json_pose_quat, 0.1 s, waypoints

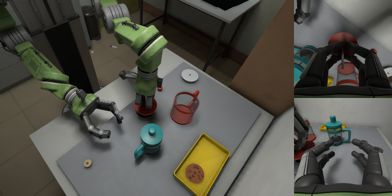R 579 -150 86, 95 20 -24, 20 -98 0, 45, tips 18 -31 147, 18 31 146, -18 31 146, -18 -32 146. L 584 2 81, 0 0 -100, -51 86 0, 0, tips 19 12 144, 18 -2 143, -18 -4 142, -18 10 143. Base. Camera 825 -265 600, -39 44 -81, 71 70 4
{"right": {"position": [0.579, -0.150, 0.086], "rotation": [0.065, -0.784, -0.080, -0.613], "gripper": 0.045, "thumb": [0.018, -0.031, 0.147], "index": [0.018, 0.031, 0.146], "middle": [-0.018, 0.031, 0.146], "ring": [-0.018, -0.032, 0.146]}, "left": {"position": [0.584, 0.002, 0.081], "rotation": [0.001, 0.263, -0.965, 0.000], "gripper": 0.000, "thumb": [0.019, 0.012, 0.144], "index": [0.018, -0.002, 0.143], "middle": [-0.018, -0.004, 0.142], "ring": [-0.018, 0.010, 0.143]}, "base": [0.000, 0.000, 0.000]}

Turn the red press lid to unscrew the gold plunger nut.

{"right": {"rotation": [0.067, -0.783, -0.082, -0.613], "gripper": 0.046, "middle": [-0.018, 0.032, 0.146]}, "left": {"rotation": [-0.001, -0.204, -0.979, 0.001], "thumb": [0.019, -0.010, 0.130], "index": [0.018, 0.027, 0.120], "middle": [-0.018, 0.025, 0.120], "ring": [-0.018, -0.020, 0.122]}, "base": [0.001, 0.000, 0.000]}
